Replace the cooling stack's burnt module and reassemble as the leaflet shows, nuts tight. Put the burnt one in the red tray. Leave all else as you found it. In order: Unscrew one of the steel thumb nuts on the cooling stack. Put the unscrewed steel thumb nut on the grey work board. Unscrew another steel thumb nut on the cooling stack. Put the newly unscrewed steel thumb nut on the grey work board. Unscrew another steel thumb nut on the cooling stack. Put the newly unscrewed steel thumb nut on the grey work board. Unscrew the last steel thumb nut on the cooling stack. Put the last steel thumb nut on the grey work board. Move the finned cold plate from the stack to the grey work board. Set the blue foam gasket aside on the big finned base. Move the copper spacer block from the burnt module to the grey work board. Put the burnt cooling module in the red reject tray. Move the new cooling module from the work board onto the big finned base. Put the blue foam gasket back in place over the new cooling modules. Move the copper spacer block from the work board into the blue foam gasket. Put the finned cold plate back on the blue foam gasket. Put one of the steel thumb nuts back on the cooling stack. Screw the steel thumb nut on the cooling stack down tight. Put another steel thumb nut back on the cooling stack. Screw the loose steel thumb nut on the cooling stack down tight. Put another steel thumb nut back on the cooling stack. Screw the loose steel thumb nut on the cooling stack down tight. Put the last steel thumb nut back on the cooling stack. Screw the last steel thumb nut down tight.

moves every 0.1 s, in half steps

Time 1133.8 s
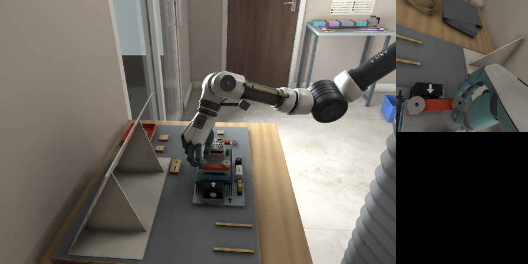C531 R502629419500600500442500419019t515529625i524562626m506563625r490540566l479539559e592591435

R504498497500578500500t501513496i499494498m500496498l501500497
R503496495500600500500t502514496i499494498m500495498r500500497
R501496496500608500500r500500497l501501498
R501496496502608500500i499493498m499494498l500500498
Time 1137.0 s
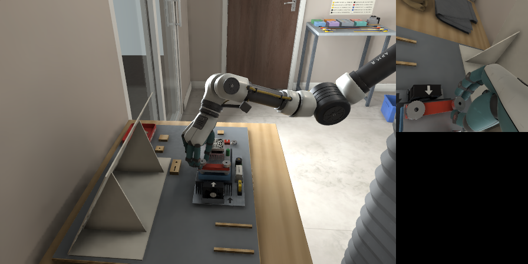C531 R502629418500600501436501423023t515527624i524566625m507566625r490540564l479538557e592592435

Rl500501501
hold
hold
Rl500500501
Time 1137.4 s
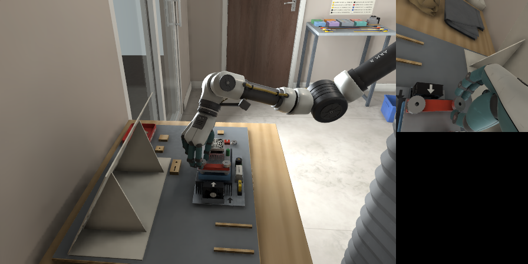C531 R502629418500600500445500417024t515527624i524566625m507566625r490540565l479539559e591591435

hold
R502498502
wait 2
Rr500500501
hold
Rt500505500i500496500m500495500
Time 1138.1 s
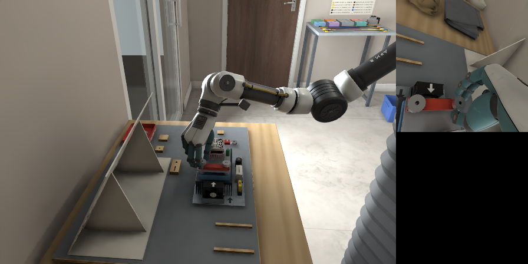C531 R502629419500600500445500417023t515527624i524566625m507566625r490540566l479539560e591591435

R502496498500502500500
R502496498500504500500t500505500i500495500m500495500
R504496497500504500500t500502499i499500500m500499499
R504496497500512500500t501508498i499498499m500497498r500501498l500500499
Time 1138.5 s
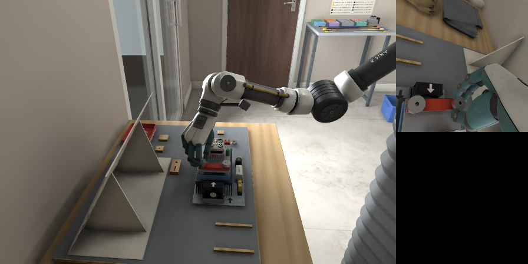C531 R502629419500600500443500418018t515529625i524562625m507562626r490540566l479539560e592591435

R502498498500546500500t502513496i499496498m499494497r500500497l501500497
R502496498500584500500t502515496i499494498m499493497
R503496495500604500500r500500497
R503496495502606500500r500500497l501500497
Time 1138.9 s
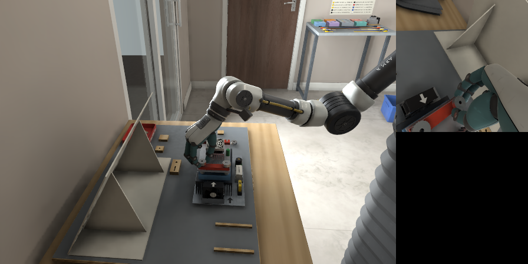C531 R502629419501600499407501464016t514531624i523562625m506562625r490540563l479539557e600598430

R501496496502608500500
R502496498502608502500r500500497
R502496498502608502500r500500497l500500498
R502496498502608500500
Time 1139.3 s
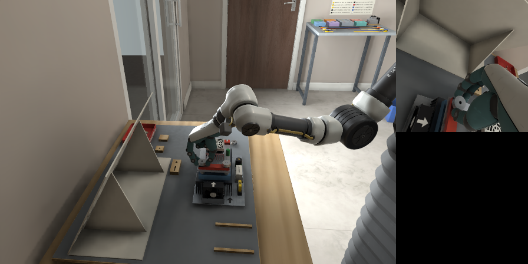C531 R502629419500600499408501539016t514531624i523562625m506562625r491540559l479539554e603600415

R502496498502608500500
R502496498502608500500r500501498l500501499
R502496498504606499500
R502494498504600499500
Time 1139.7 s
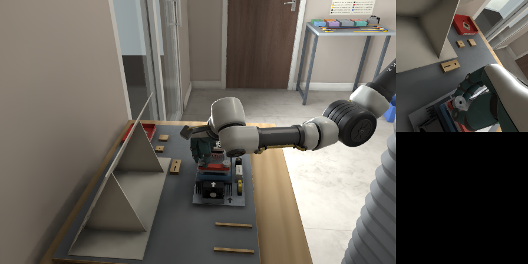C531 R502629418500600500461500592016t514531624i523562625m506562625r491540557l479540552e594591404

R502494500502566500500r499501499l500501499
hold
R504494499500506500500
Rt502509497i500497499m500495498r500502499l500501499
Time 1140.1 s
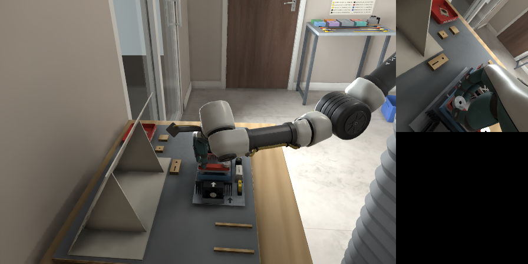C531 R502629418500600500480500598016t514531624i523562625m506562625r490541557l478541552e588584402

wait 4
R502492498
hold
hold
R502494498500498500500t501508498
R502494498500490500500t500503500i500499500m500498500
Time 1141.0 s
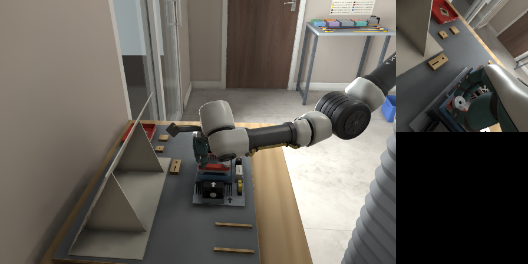C531 R502629418500600500480500598016t514531624i524562625m506562625r490543556l478542551e587584402

R502494500500458500500t500499500i500501500m500501500
R502494500500424500500t500498500i500502500m500502500
R504496499500404500500i500502500
R504498499500396500500
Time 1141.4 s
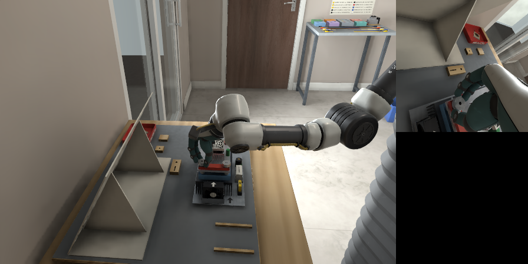C531 R502629418501600500431501572021t515529624i524564625m506564625r490543556l478542551e596594406

R504498499500392500500
R504498499500392500500m500501500
R502498500498392500500r500498503l500499501
R502498498498392500500i500501500
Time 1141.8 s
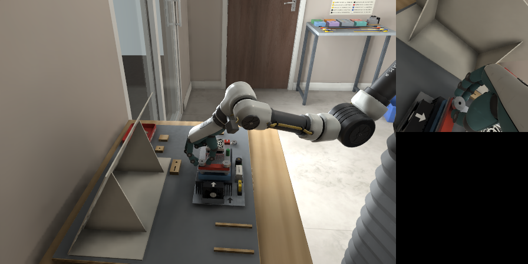C531 R502629419501600501400501503021t515528624i524564625m506565625r490542557l478541551e603601418

R502496498498390500500t500499500r500498506l501498505
R504498497498392500500
R504498499498392500500r500500503
R502496500498396498500r500500502l500500502
